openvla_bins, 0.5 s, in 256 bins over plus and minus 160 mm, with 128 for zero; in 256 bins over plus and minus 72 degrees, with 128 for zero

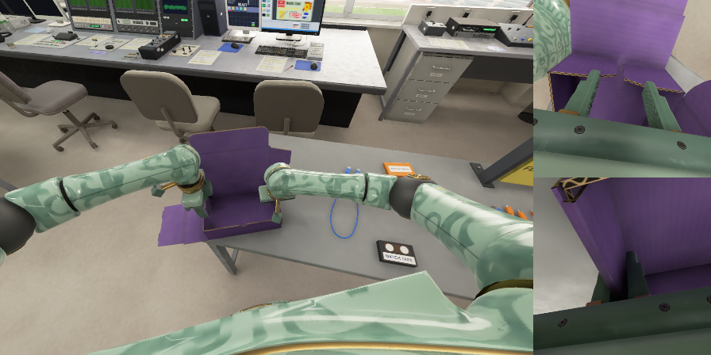R 29 83 686, -4 36 93, -99 14 -10, 12. L -203 91 610, -1 60 80, -12 -80 59, 54. Base. Head -11 53. Camera 627, 0 -61 -79

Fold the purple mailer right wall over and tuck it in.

132 132 132 139 126 129 12 128 128 128 128 128 128 127 128 128 128 128 128
